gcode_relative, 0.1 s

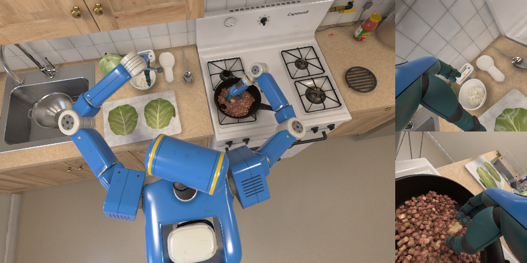R 530 -315 967, 0 0 -100, -17 99 0, 38, tips 15 20 124, 21 74 125, 4 74 125. L 603 102 1204, 0 0 -100, -100 0 0, 96, tips 15 12 123, 21 -106 124, 4 -106 125. Base. Camera -37 -38 2054, 35 -4 -93, -15 -99 -1

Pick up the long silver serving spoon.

T1 G91 G1 X-0.1 Y0.5 Z7.7 A0.0 B0.0 C0.0 S38.5
